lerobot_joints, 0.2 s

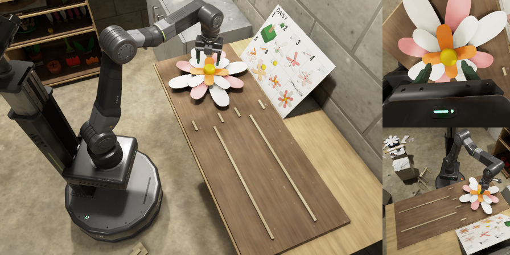R joints -47 32 53 0 95 138, 486 357 955, 0 0 -100, 100 -2 0, 75. Torso joints 225. Base. Camera 541 -619 1873, -7 56 -83, 99 14 1
{"j1.pos": -46.6, "j2.pos": 32.2, "j3.pos": 52.5, "j4.pos": 0.1, "j5.pos": 95.1, "j6.pos": 137.7, "grip.pos": 68, "t1.pos": 225.2, "forward.pos": 0.0, "left.pos": 0.0, "turn_left.pos": 0.0}

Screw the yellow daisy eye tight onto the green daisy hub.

{"j1.pos": -47.3, "j2.pos": 27.8, "j3.pos": 53.0, "j4.pos": 0.1, "j5.pos": 99.1, "j6.pos": 138.3, "grip.pos": 68, "t1.pos": 225.2, "forward.pos": -0.1, "left.pos": -0.1, "turn_left.pos": 0.0}
